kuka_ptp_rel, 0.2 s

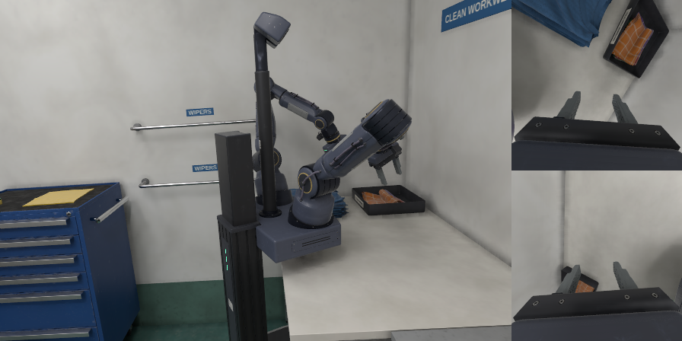R joints 82 34 114 131 -66 67 -28, 369 -215 1091, 43 5 -90, -90 8 -42, 61. L joints 0 13 39 125 -51 45 -21, 385 66 1090, 42 -10 -90, 91 -1 42, 59. Torso joints 578. Base. Camera -562 -1130 1420, 38 90 -22, 91 -41 -7

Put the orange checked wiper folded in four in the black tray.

R: PTP_REL {A1 -0.37, A2 -0.21, A3 -0.16, A4 -0.02, A5 0.07, A6 -0.07, A7 0.27}
L: PTP_REL {A1 0.06, A2 -0.10, A3 0.03, A4 0.03, A5 0.10, A6 -0.01, A7 -0.11}
